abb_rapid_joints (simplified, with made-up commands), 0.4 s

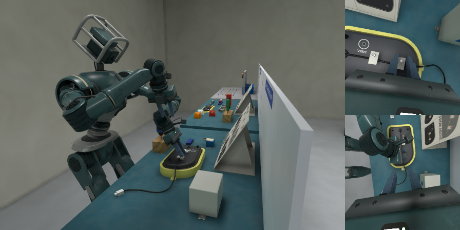R joints 82 42 -57 100 -81 97 -41, 467 -137 314, 5 39 -92, 98 14 11, 33. L joints 69 9 -88 92 -140 87 85, 494 -39 92, 49 1 -87, 1 -100 0, 22. Torso joints 416. Base. Camera 804 -916 524, -36 90 -25, 93 36 -4
T_ROB_R: MoveAbsJ [81.6,42.5,-57.5,100.1,-81.4,96.5,-40.7], v10, fine, tool0;
T_ROB_R: g_MoveTo 32.5;
T_ROB_L: MoveAbsJ [69.2,8.6,-88.1,92.5,-140.0,86.9,84.9], v10, fine, tool0;
T_ROB_L: g_MoveTo 22.2;
Set_torso [416.4];
Set_base [0.0,0.0,0.0];

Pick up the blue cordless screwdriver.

T_ROB_L: MoveAbsJ [73.0,13.4,-87.0,98.9,-136.1,89.8,78.8], v150, fine, tool0;
T_ROB_L: g_MoveTo 19.2;
Set_base [0.0,-0.1,0.0];
